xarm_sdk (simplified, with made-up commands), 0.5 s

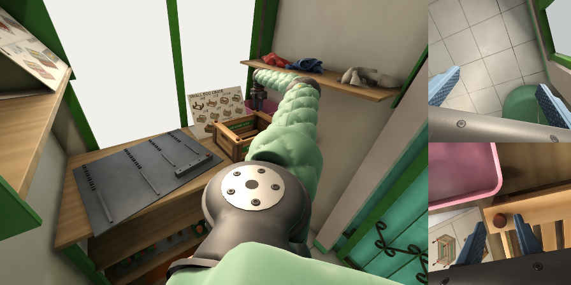R 155 -1255 178, -7 -8 -99, -74 67 0, 41. L 457 465 52, 6 17 -98, 25 -96 -15, 110. Base. Head -72 34. Camera 82 -89 662, 26 -78 -56, -95 -31 0
right.set_servo_cartesian([154.7, -1255.2, 177.6, -179.9, -5.9, -132.4])
right.set_gripper_position(314)
left.set_servo_cartesian([456.9, 465.2, 51.6, -171.5, -5.6, 13.6])
left.set_gripper_position(850)
base.move(0.0, 0.0, 0.0)
head.move(-71.7, 34.2)

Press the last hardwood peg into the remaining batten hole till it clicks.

right.set_servo_cartesian([201.2, -1153.1, 214.1, -179.6, -4.5, -130.0])
right.set_gripper_position(313)
left.set_servo_cartesian([456.1, 466.3, 51.2, -171.6, -5.6, 13.6])
